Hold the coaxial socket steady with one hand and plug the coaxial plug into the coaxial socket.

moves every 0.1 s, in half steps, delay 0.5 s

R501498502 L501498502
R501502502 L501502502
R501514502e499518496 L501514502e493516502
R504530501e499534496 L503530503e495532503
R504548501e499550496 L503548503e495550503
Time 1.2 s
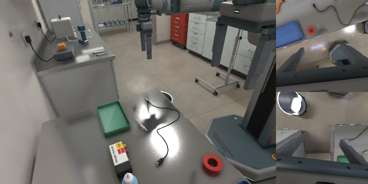C533 R506581472500600500519500402128e552530541 L559555350500600500481500598128e634501311

R501562502e499560496 L501560502e495560503
R501564502e499564496 L501564502e494562500
R501556502e499558496 L501554502e494556500
R502546501e499548496 L501544502e495548503
R501544502e499548496 L502542501e495548503
R501546502e499550496 L502546501e495550503
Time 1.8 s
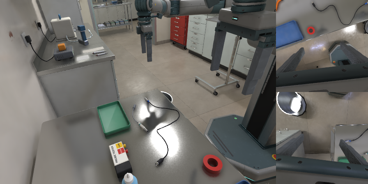C533 R506586472500600500519500402128e552534541 L560560351500600500481500598128e634506311

R501546502e499552496 L502546501e495550503
R502548501e499552496 L501548502e495552503
R502542501e500550494 L503542503e495550505
R502530501e500540494 L503530503e495540505
hold
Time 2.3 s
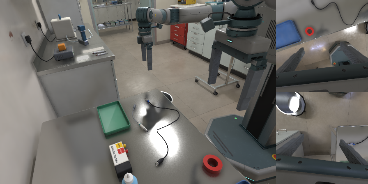C533 R506598472500600500519500402128e552546542 L559572351500600500481500598128e634517310

R503502503
hold
R503500503
hold
hold
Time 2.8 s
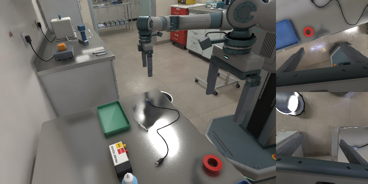C533 R505608472500600500519500402128e552556541 L560582350500600500481500598128e634528311

R498500493498508501497 L496504501497498503496
R496500484496518501487 L487510501493496509486
R489500466494536500500 L476520497489492516500
R485502450490552499487 L464530496483486522486
R478504431487568501500 L450542492479482529500
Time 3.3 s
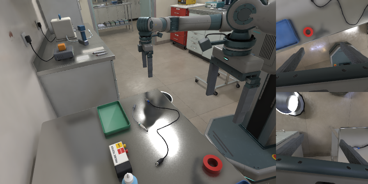C533 R506608472500600500519500402128e552557541 L560583350500600500481500598128e634529311

R474506422484580500486 L442550492478478535485
R470506415482588497500 L436552490476478541500
R471504413481590495487 L436552490475478543485
R471504411479590492500 L436552492477478545500
R471504411480590490486 L436550492479478546486
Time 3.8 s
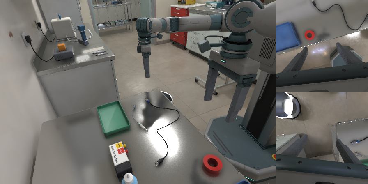C533 R504609467500600497501497400102e551558538 L556586350493600494476504597100e634529311

R471504411479590488500 L436550492481480546500
R471504411479590486486 L436548492481482546486e460538516
R469504412478590483500 L436550492483482547500
R471506413478588481490 L436548492483484547492
R471510417478582481500 L437550486486488542500
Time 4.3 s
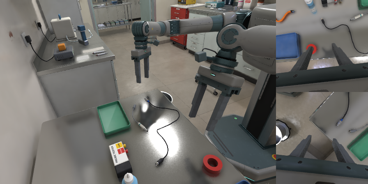C533 R497610448498599485442487420075e550560525 L542598347468591474458511590070e630534311

R475516420480574482495 L437550480488490534500
R479524434485558485500 L443548474493494523500
R484530448489542488500 L450542471496496515500
R491530466493526494500 L464530473
R497524481 L474520480497500503497
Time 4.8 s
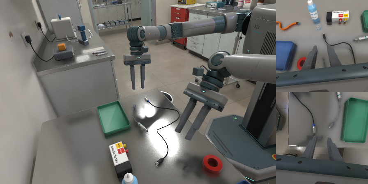C533 R491612429495596473404489476037e551562509 L528609345446572456443506582034e622543314

R500514492 L486510490
hold
hold
hold
hold
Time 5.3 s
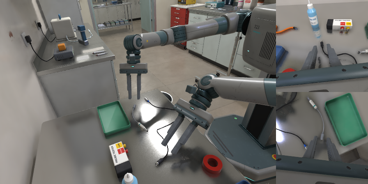C533 R486617415494594465402500518032e553564495 L516619340437559450438500578034e616552317

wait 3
R505496505 L503494503
hold
R505496505
hold
hold
R502504499498500499496 L497502497500500500497
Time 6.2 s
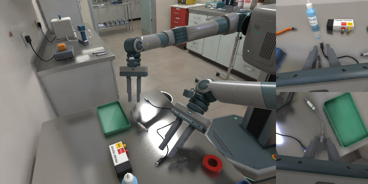C533 R486619413493593465402500520032e554565494 L514621338436559450438500579031e616554317

R502512494498500499492 L491506493
R501522490 L485514487500500500494
R499528487 L482516484
R499528487 L482518484
R501526490 L483516487
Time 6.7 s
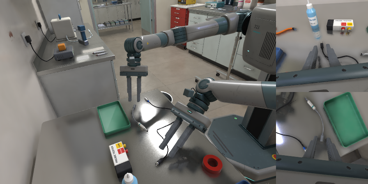C533 R486619414493593465402500520032e553565495 L514621339436559450438500579031e616553317

R500520494 L488510490
R501514498 L491506495
hold
hold
hold
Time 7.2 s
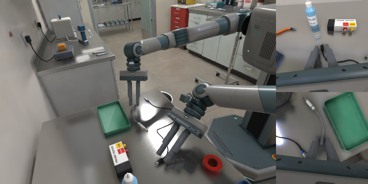C533 R485624411493593464402501520024e555567491 L510624335437559450438500579024e615555318

R503498503500500500476 L501498502500500500476
hold
hold
hold
hold
R505500504
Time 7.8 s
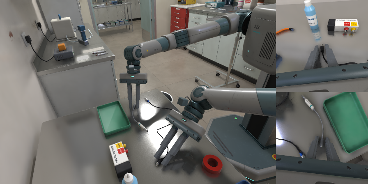C533 R485627410493593464402500520024e555568489 L509626334436559450438500579024e614556318

hold
hold
R503500503
hold
hold
hold
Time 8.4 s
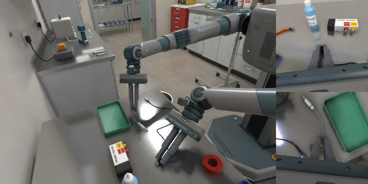C533 R485627410493593465402500520012e556567488 L509626334436559450438500579011e614556318

R505496504500504500500 L502490507500502500500
R510490503500508500500 L503480518501506498500
R516484502499522502500 L509466540504518493500
R525478501499536502500 L515460565506532487500
R531482500500552500500 L520466593507550483500e525458484
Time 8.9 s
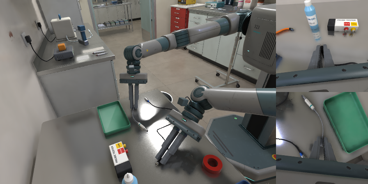C533 R485627410493593465402500520012e556567488 L509626334436559450438500579011e614556318

R538486496498564499500 L524476615507566483500
R540492492499572498500e499516512 L526486628508578488500
R538496490498576499500e501514496 L528490630508582494500
R537498488500576500500 L526492622506576500500
R535498485500576500500 L524494607505566505500
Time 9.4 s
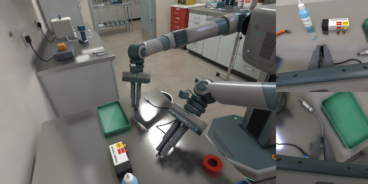C533 R487625410487593466406499534012e554569494 L510621341434563459448501586011e616553317

R534498483500576500500 L519498586504552507500
R532496482500576500500 L516502569504538507500
R531498478500576500500 L514506560502530509500
R527496477500576500500 L513508556502528509500
R524496475500576500500 L512508553501526511500
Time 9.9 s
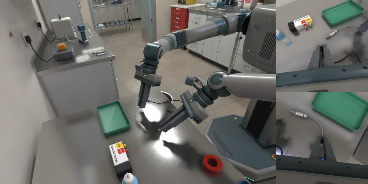C533 R495624408472593477437500577012e553571499 L515618367427568501500500600011e624547312

R522496475500574500500 L511506551501526511500
R520498474499572502500 L505506547501522511500
R517498476499566502500 L496506543502518509500
R512498480499552502500 L483508537
R508496488501536502500 L473506528501506502500
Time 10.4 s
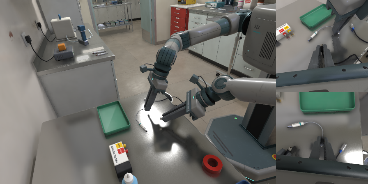C533 R501624403465593496488500599012e556570486 L518620381426564522528499596011e627550311

L473506522e470498519
R504496501499508502500 L479502515
L489500509
hold
hold
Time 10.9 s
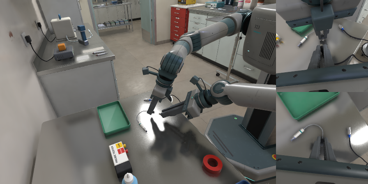C533 R504624397467593513536500593012e566566466 L517622390426559533540500591011e625554311

hold
hold
L499498502
L499498504
R503498503 L497498503
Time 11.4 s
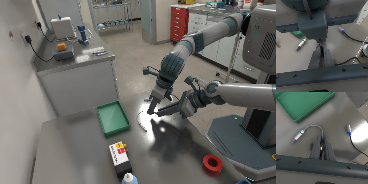C533 R504624397467593515541501591012e568565462 L514622392426559533541500591011e621553314

L496498505
L495498505
R506498502 L494498507
L493498504
R508498500 L495496505
L495496505
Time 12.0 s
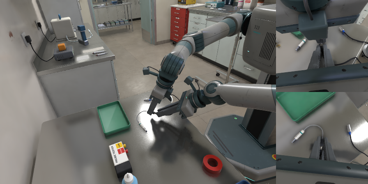C533 R504624397467593515541501591012e568566462 L513623392426559533541500591011e621554314

hold
hold
L497496503499500502500
hold
R511496499
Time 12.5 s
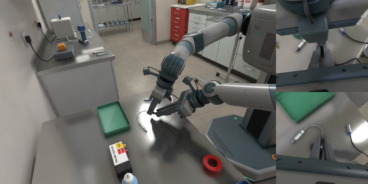C533 R504624397466593515541501591012e568566462 L512623393427559534541499591011e619553315

L495494505
R513494497499500496500 L490494506
R513494497 L487494509501500504500
R516492496 L483492508
R518492495497498495500 L483494510
R521492493 L481492509501500504500
hold
R519496493 L488496505
R514498494499498496500 L493498502499498502500
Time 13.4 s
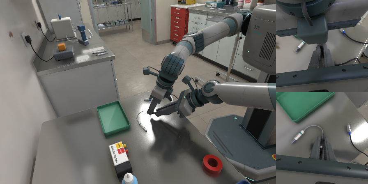C533 R504624397466593515542500591012e568565462 L512623393427559534541500591011e619553315

R509498496 L498498499
R504500499501498498500 L502498501498498501500
R501500502 L504498499498500499500
R501500504 L506498502
L506498502
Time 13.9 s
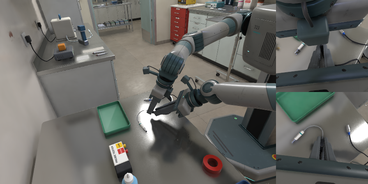C533 R504623397466593515542501591012e568565462 L511622394426558534542499591011e618553316

R498498506499500502500
hold
R498498506
hold
hold
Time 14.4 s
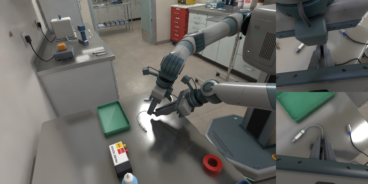C533 R504624396467593515541500591012e568565461 L511622393426559533541500591011e618553316

R501502504 L504502501
R501506504 L504506501
R501512504 L501512502
R503514503500500500505 L501514502500500500505
R503512503 L499512502
R504508501500500500512 L499506502499500502513
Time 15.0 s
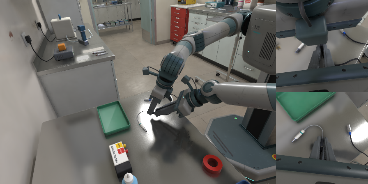C533 R504624396467593515541500591012e568565461 L511622393426559533541500591011e618553316

L499502502
R503498503500500500503 L503500503500500500503
R506488502 L508490500
R510474501500500500506 L518480495500500500507
R518448497 L535460487
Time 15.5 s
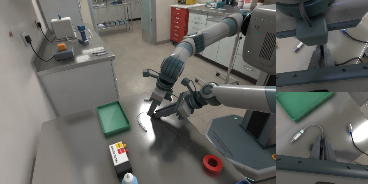C533 R504626397467593515541500591012e568567461 L511625393426559533541500591012e618555316

R524424494500500500521 L554444480500500500521
R534400491 L572426473
R539386488500500500510 L582422467500500500509e577444462
R536396489 L573430471
R529416492 L554448480
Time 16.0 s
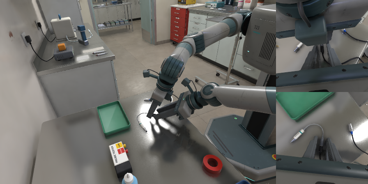C533 R505626396467593515541500591033e569566461 L512624393426559533541500591034e619555315

R515452498 L530472490
L513488497
R503494503
R503496503
hold
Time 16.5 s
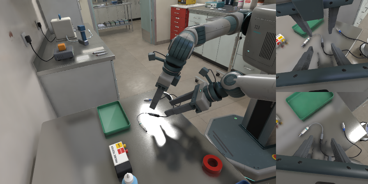C533 R511606393467593515541500591064e568555461 L526611387426558533541500591065e633546307

hold
hold
hold
hold
hold
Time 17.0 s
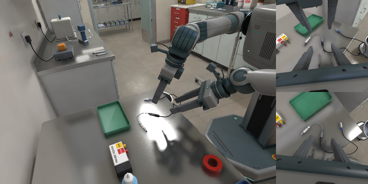C533 R513600393467593515541500591064e569552460 L529607385426559533541500591065e637544306

hold
hold
hold
hold
hold
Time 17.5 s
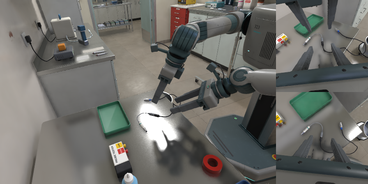C533 R513600393467593515541500591064e569552460 L529607385426559533541500591065e637543306

hold
hold
hold
hold
hold
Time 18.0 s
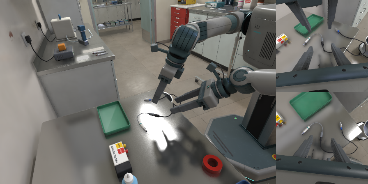C533 R513600393467593515541500591064e569552460 L529607385426558533541500591065e637543306

done
